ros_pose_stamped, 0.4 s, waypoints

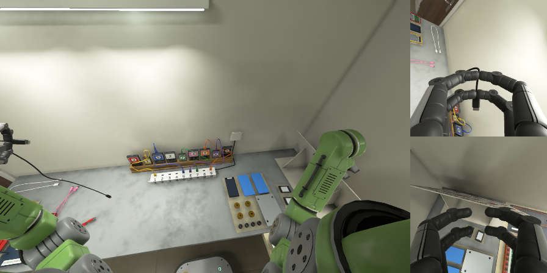R 357 -583 334, 16 -62 -76, -97 -26 1, 20, tips 19 -18 131, 18 18 131, -18 18 130, -18 -18 131. L 475 532 528, 77 46 -45, 59 -22 78, 0, tips 18 6 131, 18 -6 131, -18 -11 131, -18 4 131. Base. Camera 114 -6 809, 71 -11 -69, -15 -99 0
right_pose: {position: {x: 0.3571, y: -0.5833, z: 0.3335}, orientation: {x: 0.746, y: -0.571, z: 0.270, w: 0.211}}
right_gripper: {position: 0.0200}
right_thumb: {thumb_x: 0.0185, thumb_y: -0.0178, thumb_z: 0.1306}
right_index: {index_x: 0.0184, index_y: 0.0182, index_z: 0.1306}
right_middle: {middle_x: -0.0184, middle_y: 0.0177, middle_z: 0.1305}
right_ring: {ring_x: -0.0184, ring_y: -0.0179, ring_z: 0.1305}
left_pose: {position: {x: 0.4751, y: 0.5317, z: 0.5283}, orientation: {x: 0.595, y: 0.608, z: 0.508, w: 0.135}}
left_gripper: {position: 0.0000}
left_thumb: {thumb_x: 0.0185, thumb_y: 0.0057, thumb_z: 0.1313}
left_index: {index_x: 0.0184, index_y: -0.0060, index_z: 0.1314}
left_middle: {middle_x: -0.0184, middle_y: -0.0108, middle_z: 0.1305}
left_ring: {ring_x: -0.0184, ring_y: 0.0037, ring_z: 0.1307}
base: {forward: 0.0000, left: 0.0000, turn_left: 0.000}

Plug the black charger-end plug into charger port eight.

right_pose: {position: {x: 0.3572, y: -0.5889, z: 0.3306}, orientation: {x: 0.746, y: -0.572, z: 0.269, w: 0.209}}
right_gripper: {position: 0.0201}
right_thumb: {thumb_x: 0.0190, thumb_y: -0.0184, thumb_z: 0.1306}
right_index: {index_x: 0.0184, index_y: 0.0187, index_z: 0.1303}
right_middle: {middle_x: -0.0184, middle_y: 0.0171, middle_z: 0.1300}
right_ring: {ring_x: -0.0184, ring_y: -0.0172, ring_z: 0.1302}
left_pose: {position: {x: 0.4755, y: 0.5248, z: 0.5310}, orientation: {x: 0.596, y: 0.607, z: 0.509, w: 0.135}}
left_thumb: {thumb_x: 0.0184, thumb_y: -0.0189, thumb_z: 0.1082}
left_index: {index_x: 0.0184, index_y: 0.0291, index_z: 0.0943}
left_middle: {middle_x: -0.0184, middle_y: 0.0242, middle_z: 0.0975}
left_ring: {ring_x: -0.0184, ring_y: -0.0302, ring_z: 0.0947}
base: {forward: 0.0004, left: -0.0004, turn_left: 0.000}
